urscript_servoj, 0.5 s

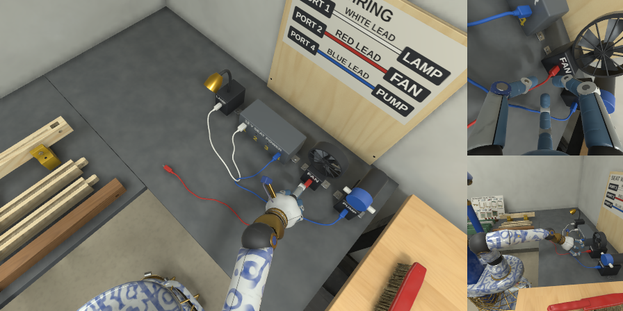R joints 67 36 84 105 -75 29 108, 666 -32 68, 79 7 -61, 37 -85 38, 29, tips 0 -23 147, 19 11 147, -20 12 146. Torso joints 291. Base. Camera 340 -65 826, 34 29 -90, 71 -70 4
servoj([1.1739, 0.6351, 1.4629, 1.8274, -1.3019, 0.5107, 1.8895])
rq_move(203)
set_thumb([0.000, -0.023, 0.147])
set_index([0.019, 0.011, 0.147])
set_middle([-0.020, 0.012, 0.146])
set_torso([0.291])
set_base([0.000, 0.000, 0.0000])

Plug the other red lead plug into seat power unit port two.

servoj([1.2687, 0.9591, 1.8391, 1.8587, -1.0524, 0.6933, 1.2501])
set_index([0.019, 0.011, 0.146])
set_base([0.000, 0.000, -0.0005])
